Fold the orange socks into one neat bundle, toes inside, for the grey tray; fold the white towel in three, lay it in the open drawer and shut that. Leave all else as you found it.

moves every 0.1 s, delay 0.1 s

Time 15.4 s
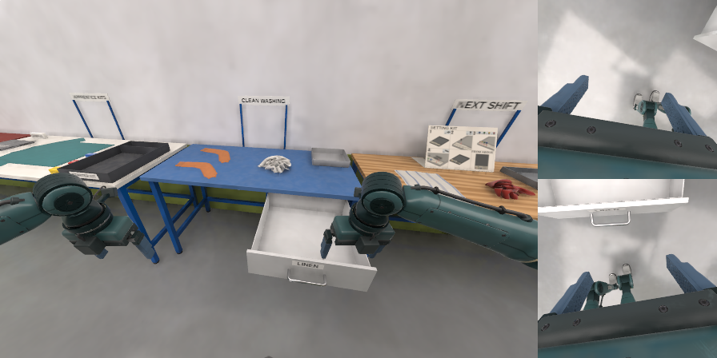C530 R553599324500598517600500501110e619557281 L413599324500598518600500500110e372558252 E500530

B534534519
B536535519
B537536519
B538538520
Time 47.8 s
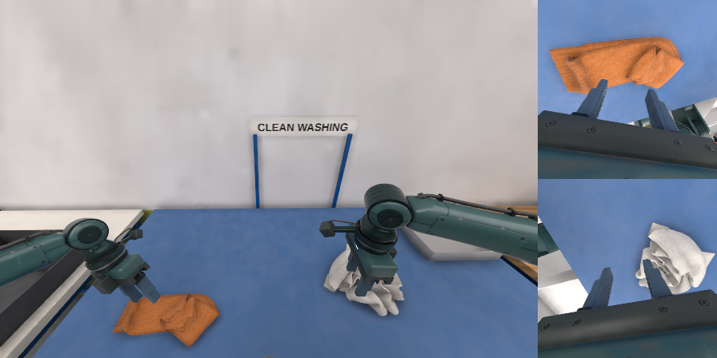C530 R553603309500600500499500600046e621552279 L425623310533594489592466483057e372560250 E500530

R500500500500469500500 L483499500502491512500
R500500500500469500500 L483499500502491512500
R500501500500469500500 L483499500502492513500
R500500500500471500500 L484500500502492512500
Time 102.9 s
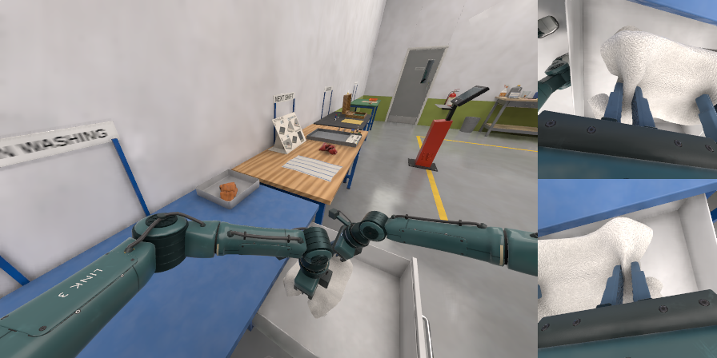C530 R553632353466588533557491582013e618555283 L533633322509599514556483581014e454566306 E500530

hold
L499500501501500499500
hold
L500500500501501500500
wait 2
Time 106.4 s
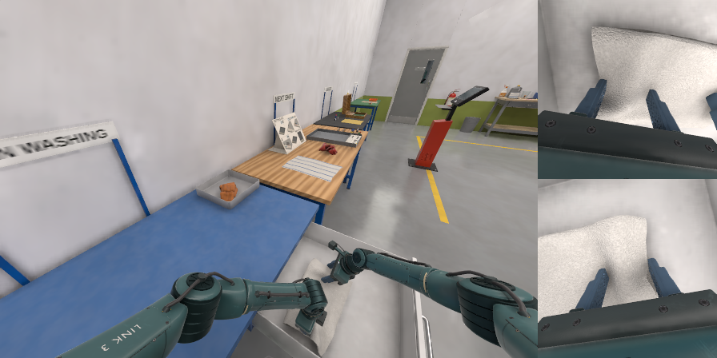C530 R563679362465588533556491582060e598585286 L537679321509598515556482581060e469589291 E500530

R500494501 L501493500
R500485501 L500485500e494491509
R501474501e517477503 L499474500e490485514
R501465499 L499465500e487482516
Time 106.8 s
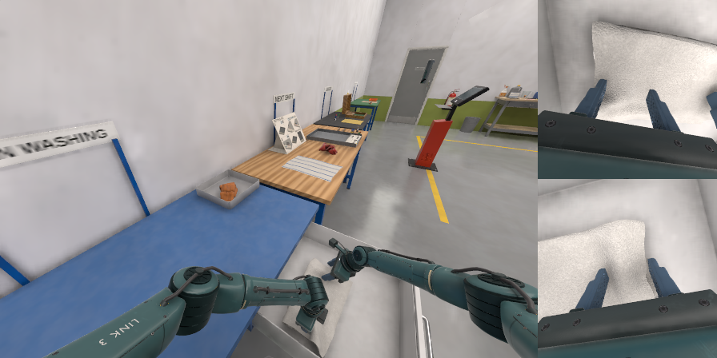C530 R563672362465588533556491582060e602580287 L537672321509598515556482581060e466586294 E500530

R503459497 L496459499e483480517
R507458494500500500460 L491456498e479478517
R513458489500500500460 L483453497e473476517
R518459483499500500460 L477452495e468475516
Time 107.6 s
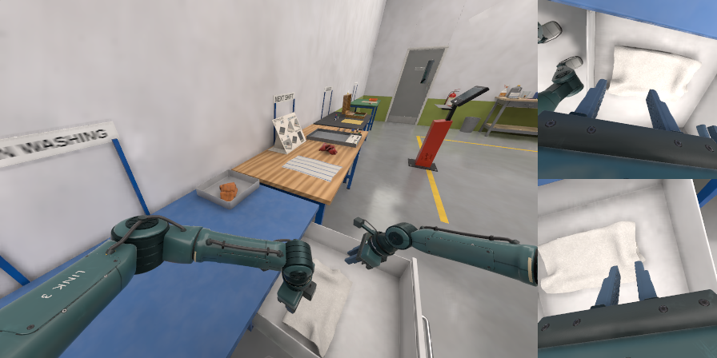C530 R576640352466588533557491582019e623558276 L522635317510598515557482580060e444567306 E500530

R539491470496499499500 L449473484497510503500
R541498468496499499500 L446479482496512503500
R543501467496499498500 L444481481496513504500e448481487
R544500468496499498500 L443480481496513504500e451477483
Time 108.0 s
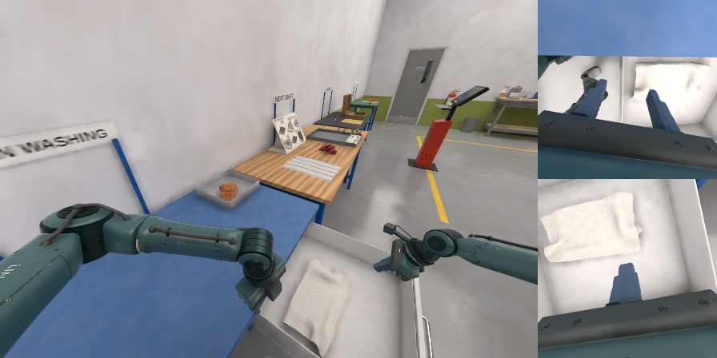C530 R596636336468591528556494583000e634553257 L496622309507599509572489569060e417557302 E500530

R544500468496499498500 L444480481496512504500
R544500467495499498500 L444481481496512504500
R541500469495499498500 L446481482496512504500
R538500472496499498500 L451483483496511504500
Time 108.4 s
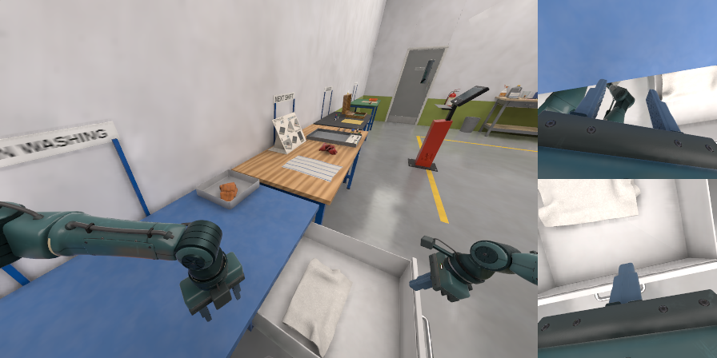C530 R613636323470593522554498584000e636550247 L474614302503600504582495557060e400550294 E500530

R529501479 L463488488497509503500
R519501486498500499500 L476492493498506502500
R509500493 L488496497
hold
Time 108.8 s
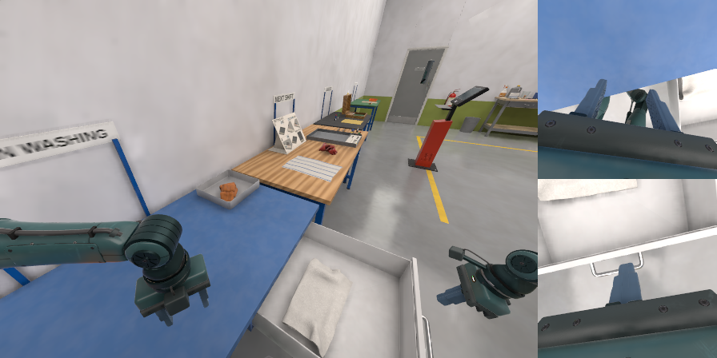C530 R624636315471594518554500584000e638548240 L460609297500600501588499547060e387546282 E500530

L500501500499500500500
hold
L500500500
hold
R501504500
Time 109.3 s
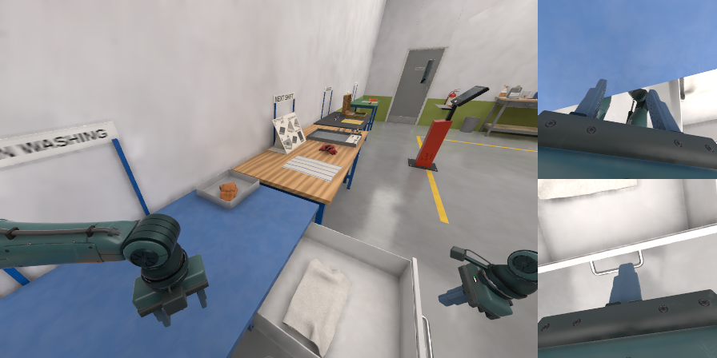C530 R624636315472594518554500584000e638548239 L460609297500600500588500547060e386546281 E500530

R502510499
R505519497
R508529495
R506535496
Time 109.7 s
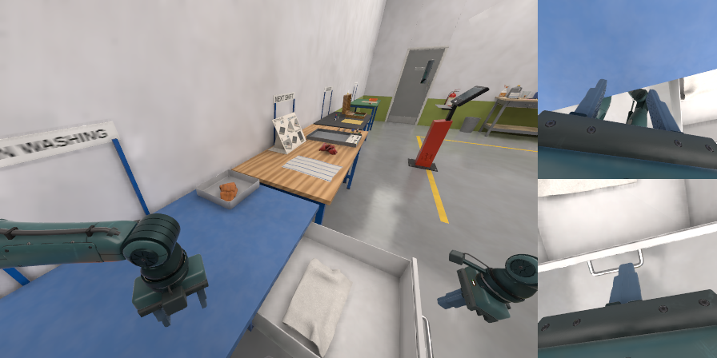C530 R625642314471594518554500584000e637550242 L460609297500600500588500547060e386546281 E500530

R502537498
R494534503
R486526508e494511521
R477518514e493508523
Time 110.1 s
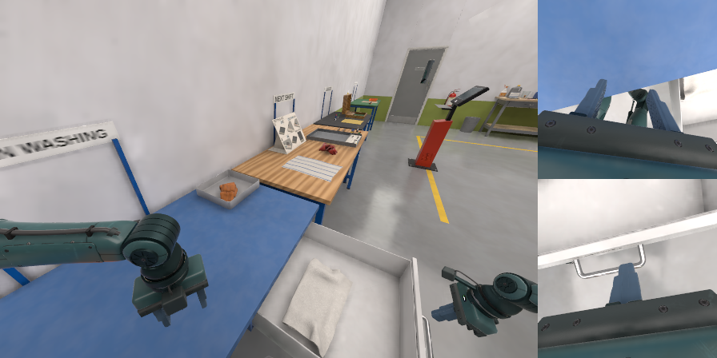C530 R625656314471594518554500584000e636555248 L460609297500600500588500547060e386546281 E500530

R470510521
R462505524
R454503528
R452502529
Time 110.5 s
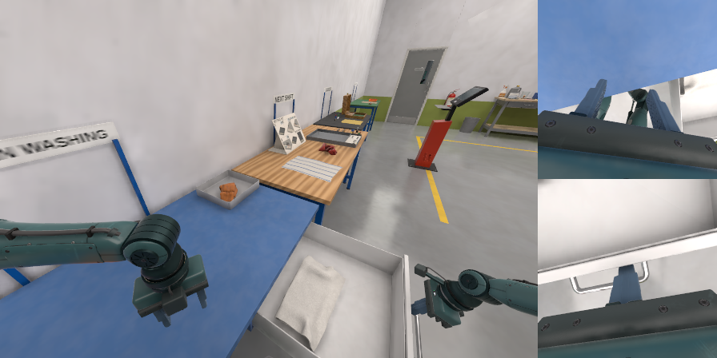C530 R611662323472594518554500584000e631559261 L460610297500600500588500547060e386546281 E500530

R451501530
R451501530e481506534
R452500529e479504534
R453499529e477505532
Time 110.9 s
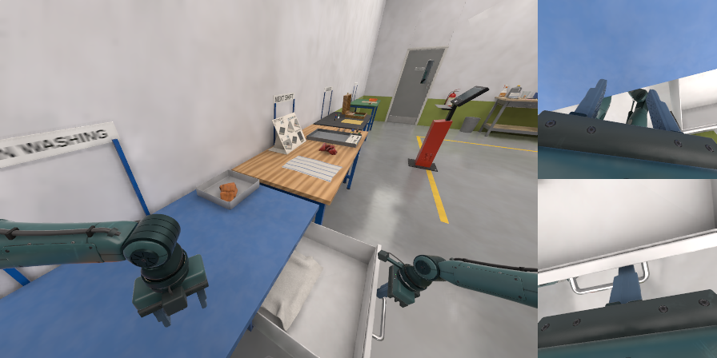C530 R593662334472594518554500584000e626561271 L460609297500600500588500547060e386546281 E500530

R452499529e474505532
R452499530
R452499530
R452499530501499501500
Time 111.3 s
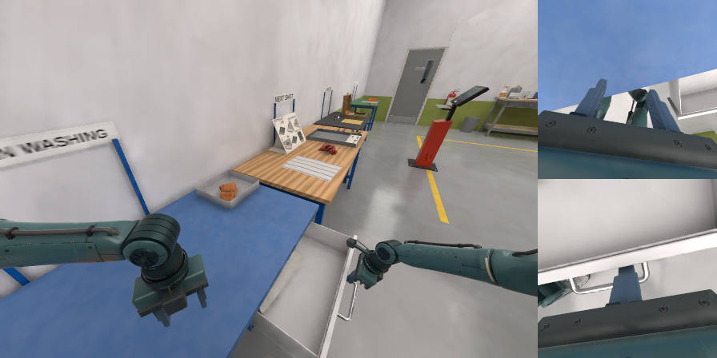C530 R571662348472594518554500584000e611564287 L460609297500600500588500547060e386546281 E500530

R452499530
R454498528e462507524
R457498526e462506521
R463498523
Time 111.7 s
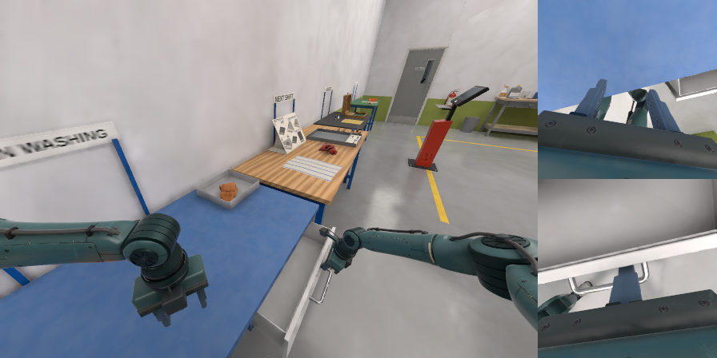C530 R552662360472594518553500585000e595568298 L460609297500600500588500547060e386546281 E500530

R470498518
R475499515
R479499513
R483499510
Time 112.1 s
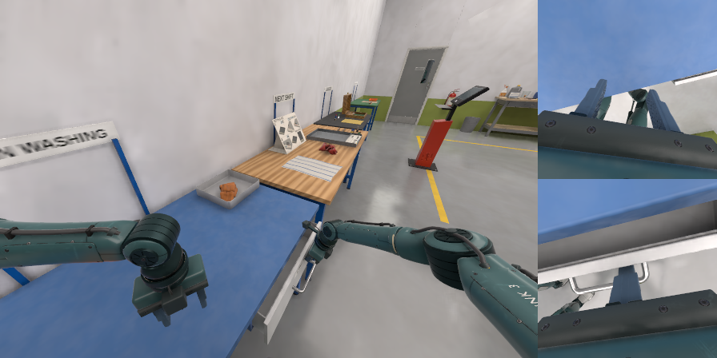C530 R540662368472594518553500585000e583571301 L460609297500600500588500547060e386546281 E500530

R487499508
R489499506
R493499504
R496499502
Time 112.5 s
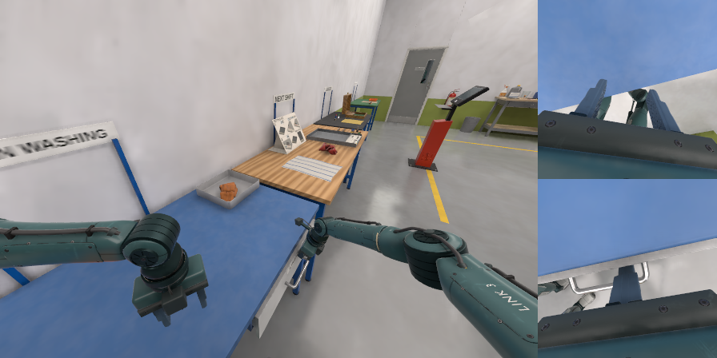C530 R535662371472594518553499585000e578573302 L460609297500600500588500547060e386546281 E500530

R498499501
hold
hold
R498499501
hold
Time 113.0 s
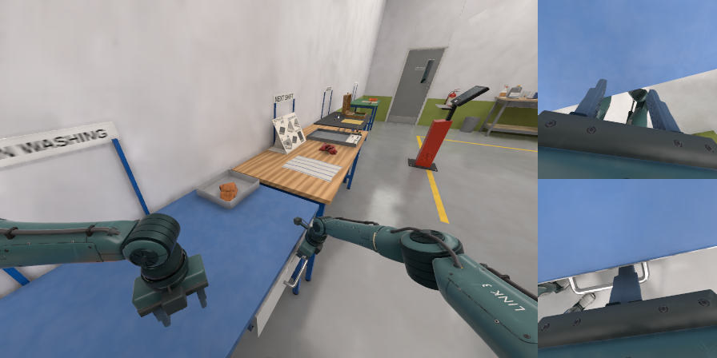C530 R534662371472594518553499585000e577573302 L460609297500600500588500547060e386546281 E500530

R497499502
R497499502
R497499502
R497499501
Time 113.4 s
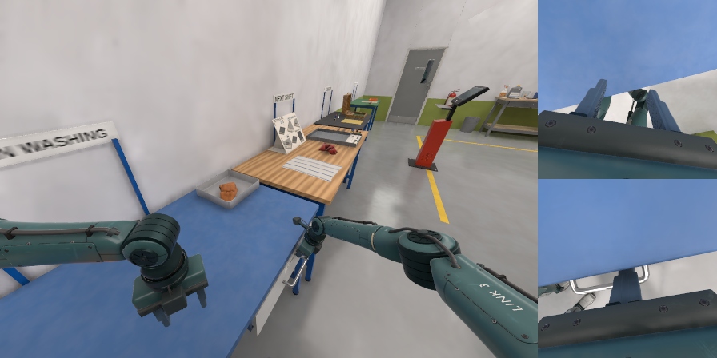C530 R534662372472594518553499585000e576573302 L460609297500600500588500547060e386546281 E500530

R497499501
R497499502
hold
R497499501
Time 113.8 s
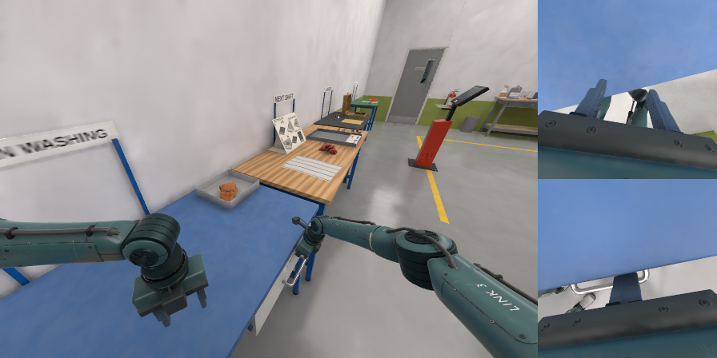C530 R533662372472594518553499585000e575573302 L460609297500600500588500547060e386546281 E500530

R497499502
R497499502
R497499502
R497499502
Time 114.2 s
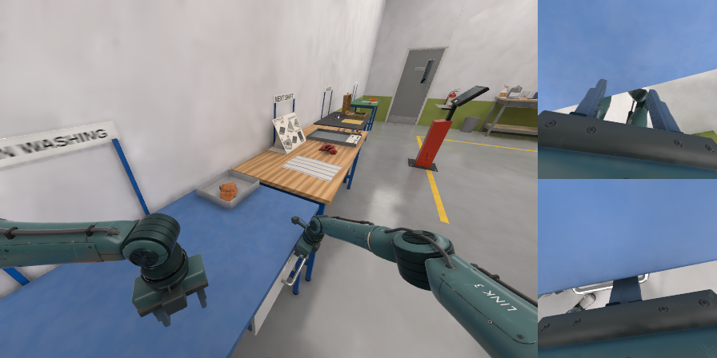C530 R532662372472594518553499585000e574574303 L460609297500600500588500547060e386546281 E500530

hold
R497499502
R496499502
R500500500500500500500
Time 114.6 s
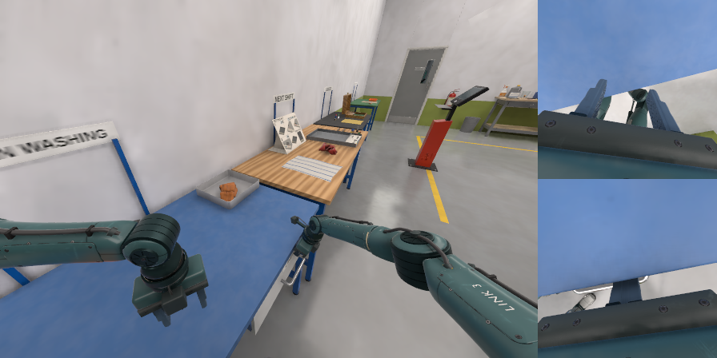C530 R532662373472594518553500585000e573574303 L460609297500600500588500547060e386546281 E500530

hold
hold
hold
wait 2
R504496497500500501500
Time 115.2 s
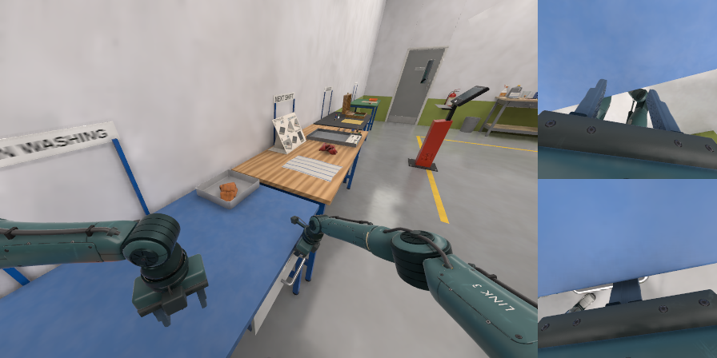C530 R532662373472594518553499585000e574574303 L460609297500600500588500547060e386546281 E500530

R510492493
R521486488
R526480482500500501540
R524473477500500501540
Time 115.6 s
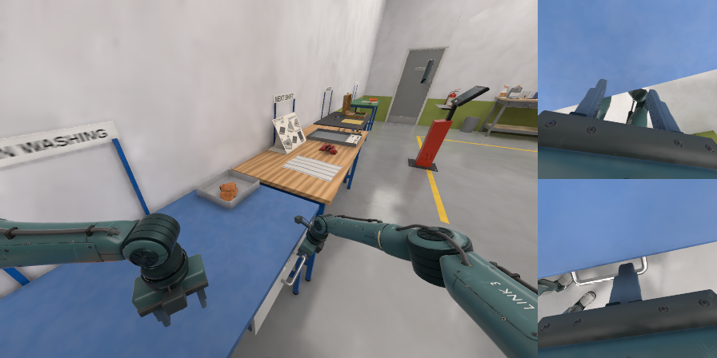C530 R538657369472594518553499585000e588567301 L460609297500600500588500547060e386546281 E500530

R520465474500500500540e543466488
R516459472500500500540e538463487
R513456471499500500540
R512457471499500500532
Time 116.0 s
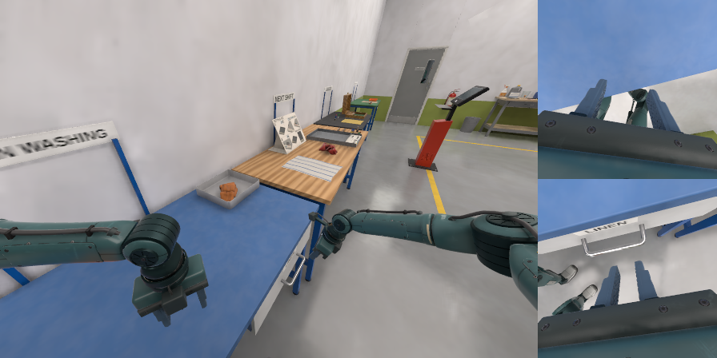C530 R546641357471594519553499585033e606552295 L460609297500600500588500547060e386546281 E500530

R511460474
R509469481
R505480488
R502490494
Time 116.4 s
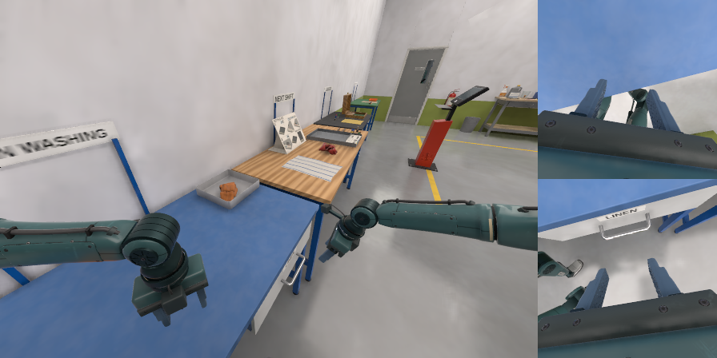C530 R550625347471594519553499585060e615544287 L460609297500600500588500547060e386546281 E500530

hold
hold
hold
hold
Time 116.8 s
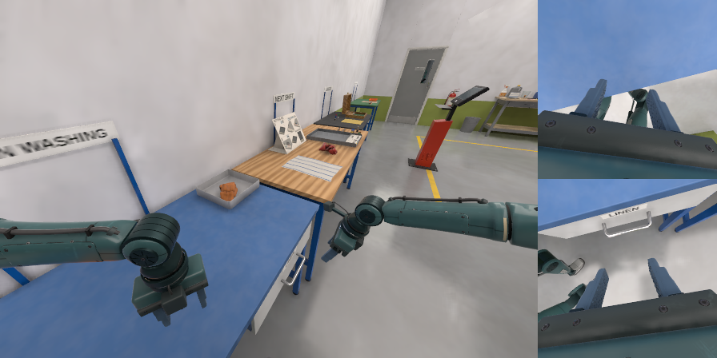C530 R551624346471594519553500585060e615544287 L460609297500600500588500547060e386546281 E500530

hold
hold
hold
hold
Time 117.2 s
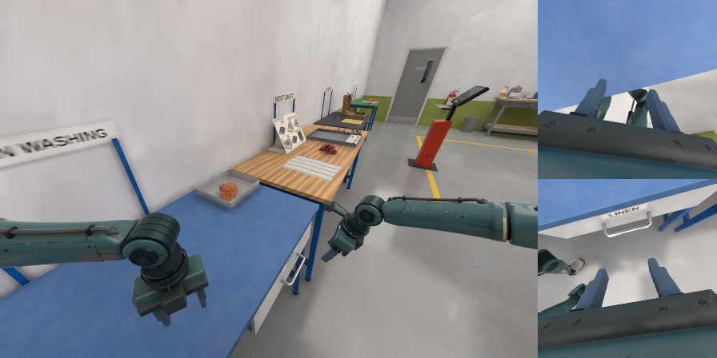C530 R551624346471594519553500585060e615544287 L460609297500600500588500547060e386546281 E500530

hold
hold
hold
hold
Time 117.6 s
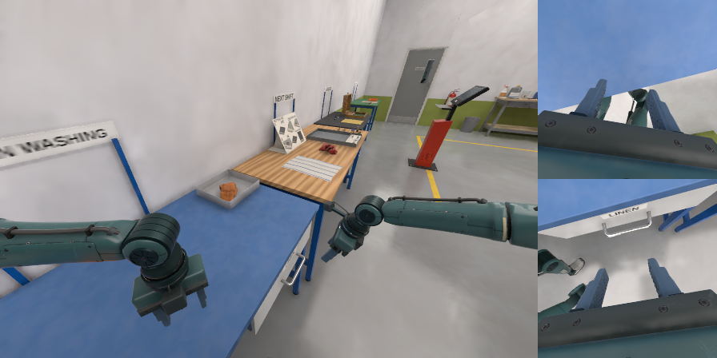C530 R551624346471594519553500585060e615544287 L460609297500600500588500547060e386546281 E500530

done
